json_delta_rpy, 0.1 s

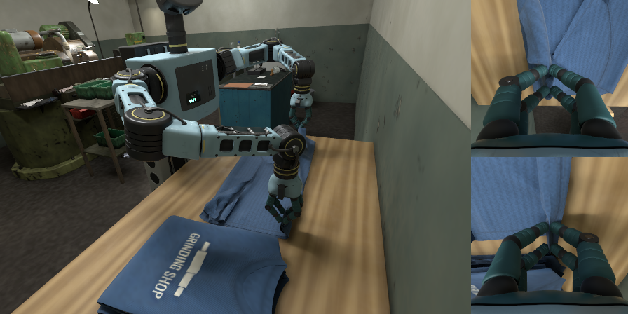R 523 -184 64, 0 0 -100, 99 14 0, 0, tips 18 -8 131, 19 8 131, -19 8 129, -19 -7 129. L 404 282 144, 0 0 -100, -99 -14 0, 0, tips 19 6 131, 19 -10 131, -19 -7 132, -19 8 131. Base. Camera 710 -689 536, -49 73 -47, 85 52 -6

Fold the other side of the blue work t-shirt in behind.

{"right": {"position": {"x": 1.9, "y": -4.8, "z": 0.3}}, "left": {"position": {"x": 3.4, "y": -4.7, "z": -0.1}, "rotation": {"roll": 0.0, "pitch": 0.0, "yaw": -0.2}, "grip": 0.01}, "base": {"forward": -2.4, "left": 3.1, "turn_left": 0.2}}
